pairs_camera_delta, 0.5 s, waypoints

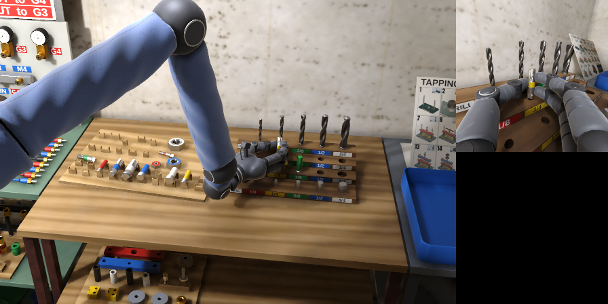R 149 -13 1687, 69 -40 61, 73 37 -57, 9, tips 0 -17 177, 15 14 178, -15 15 178. Base. Camera 967, 1 -85 -53

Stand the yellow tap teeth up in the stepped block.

position x=+0 y=+8 z=+4 grip=-9 thumb thumb_x=+0 thumb_y=+12 thumb_z=-5 index index_x=+0 index_y=-10 index_z=-4 middle middle_x=+0 middle_y=-8 middle_z=-3 | base forward=+0 left=+0 turn_left=+0.0
